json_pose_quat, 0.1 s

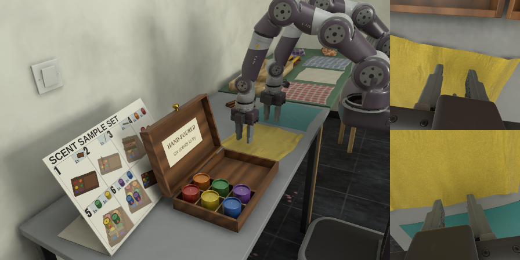R 414 27 53, 1 0 -100, 99 -12 0, 36. L 445 241 55, 0 0 -100, 99 -12 0, 36. Base. Camera -5 1253 650, 50 -74 -45, -85 -53 -6
{"right": {"position": [0.414, 0.027, 0.053], "rotation": [0.001, 0.748, 0.664, 0.003], "gripper": 0.036}, "left": {"position": [0.445, 0.241, 0.055], "rotation": [0.002, 0.749, 0.663, 0.001], "gripper": 0.036}, "base": [0.000, 0.000, 0.000]}

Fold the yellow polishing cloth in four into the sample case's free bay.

{"right": {"position": [0.401, 0.030, 0.032], "rotation": [0.000, 0.748, 0.664, 0.003]}, "left": {"position": [0.433, 0.241, 0.033], "rotation": [0.002, 0.749, 0.662, 0.001]}}
